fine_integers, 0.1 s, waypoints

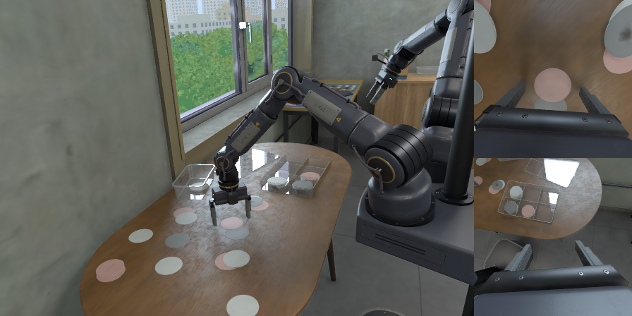R 398 -474 1064, 43 27 -86, 53 -84 0, 88. L 564 245 773, 0 0 -100, -50 -87 0, 110. Base. Camera -167 956 1398, 65 -67 -37, -73 -68 -6
39815,-47360,106372,-27806,-8072,-7680,8848,56417,24456,77252,30329,-8094,6,11000,0,0,0

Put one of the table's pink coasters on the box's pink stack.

39800,-47324,106393,-27810,-8075,-7680,8848,56417,24456,76052,30322,-8101,60,11000,1,0,-1
